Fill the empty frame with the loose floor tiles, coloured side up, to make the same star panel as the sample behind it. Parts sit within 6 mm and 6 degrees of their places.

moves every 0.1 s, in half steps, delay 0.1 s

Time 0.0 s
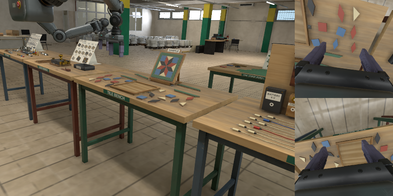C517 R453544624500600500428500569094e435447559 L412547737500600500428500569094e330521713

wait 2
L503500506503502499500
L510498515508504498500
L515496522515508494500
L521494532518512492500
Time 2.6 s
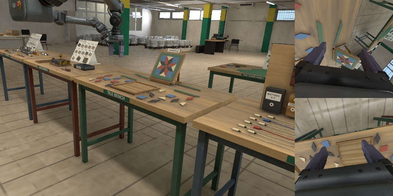C517 R453544624500600500428500569094e435447559 L431546787564575515559439554094e314488762

L307514607478516531500e419436551
L290498616477504528500e409440543
L286490616478494522500e403448533
L282492614481484517500e399458524
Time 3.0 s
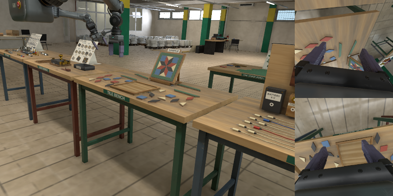C517 R453544624500600500428500569094e435447559 L389548810547588498574462555094e296475773

L268502610484472516500e394466516
L245516607484462521500e400472506
L217528595483452522500e401478497
L198534576484444525500e405484493
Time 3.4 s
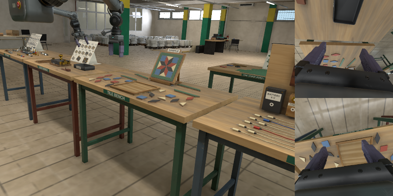C517 R453544624500600500428500569094e435447559 L336549834536593496562479575094e274467776

L204534549485442526500e419488489
L234530525486444524500e440496489
L275520509488450521500e460500489
L315510499491458520500e476504493
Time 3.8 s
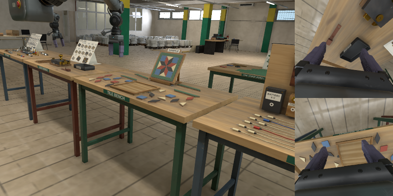C517 R453544624500600500428500569094e435446559 L274556843521598497527497596094e256465774

L346502496495464518500e487508495
L377494498497472514500e497506498
L404488499498478512500e505506503
L425480503499482511500e512508502
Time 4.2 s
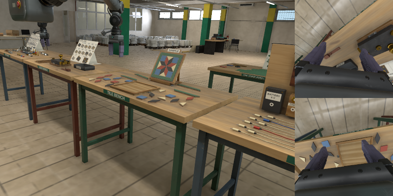C517 R453544624500600500428500569094e435446559 L242555842510599497502503600094e252466773

L440478505501484510500e513510505
L454476508501488510500e512506502
L463478509502490508500e510504503
L472478509503492506500e509504505
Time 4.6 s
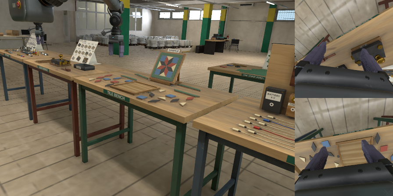C517 R453544624500600500428500569094e435447559 L230550843504600498490503600094e254467773

L478482506502494505500e508504502
L485486506503496504500e506504501
L493490505e503502502
hold
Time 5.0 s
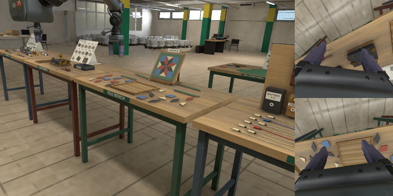C517 R453544624500600500428500569094e435447559 L225546845500600500486500599094e256468774

hold
L500500500
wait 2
B500499497
B501497489
B502493475
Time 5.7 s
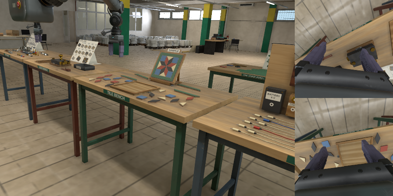C517 R453544624500600500428500569094e435447559 L226546845500600500486500599094e256468774

B504489461
B505485450
B505483441
B505481433
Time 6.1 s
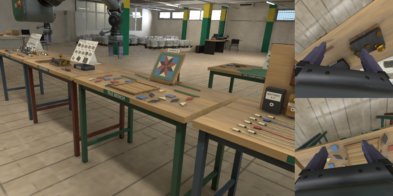C517 R454544607500600500436500577094e430447544 L253546851501600500497500600094e275468777

B506480428
B506479427
B506479429
B505480432
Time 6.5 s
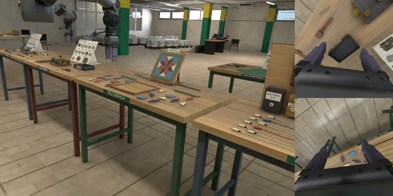C517 R451544569500600500456500590094e409447511 L314546854500600500521500598094e322468777

B505482438
B504485448
B504489459
B503492471
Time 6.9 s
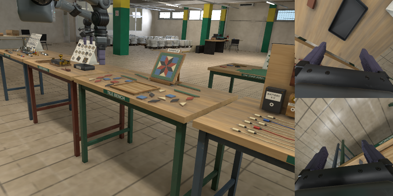C517 R443544544500600500472500596094e395447496 L355546848500600500537500593094e346468771

B501496484
B501498492
B503498488
L502500501500500500500 B506495474
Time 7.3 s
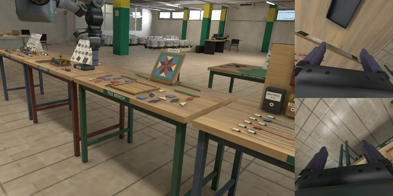C517 R439544535500600500478500597094e389447491 L369546844500600500542500591094e356468768

B509493460
B512490448
B514488439
B514485432
